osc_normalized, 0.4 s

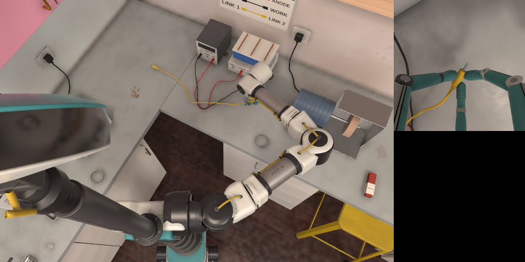R 595 -384 969, 11 1 -99, -99 -8 -11, 11, tips 0 -10 200, 10 9 200, -10 9 200. Base. Camera -95 -224 2282, 38 7 -92, 0 -100 -8

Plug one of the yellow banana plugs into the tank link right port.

[-0.009, -0.151, -0.192, -0.020, 0.083, 0.009, 1.00, 0.000, 0.000, 0.000, 0.000, 0.000, 0.000, 0.000, 0.000, 0.000, 0.000, 0.000, 0.000]
